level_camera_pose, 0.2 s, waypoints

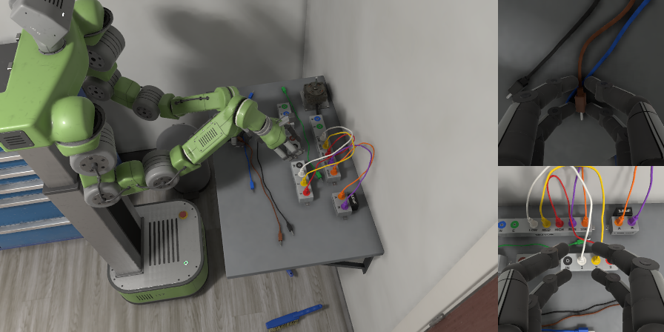R 84 1051 784, 61 79 8, 14 0 -99, 24, tips 18 -20 147, 18 20 147, -18 21 147, -18 -20 147. L -99 1229 960, 11 99 11, -72 16 -68, 6, tips 18 11 146, 18 -11 147, -18 -13 147, -18 13 147. Base. Camera 1246, -5 82 56, 100 6 0
R521763446561579508514500401024t500500500i500500500m500500500r500500500 L475807490511599511428516432006t500500500i500500500m500500500r500500500 B500500500

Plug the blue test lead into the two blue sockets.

Rr500501500 L475807490511599511428516432000t500496500i500505500m500500499r500500499
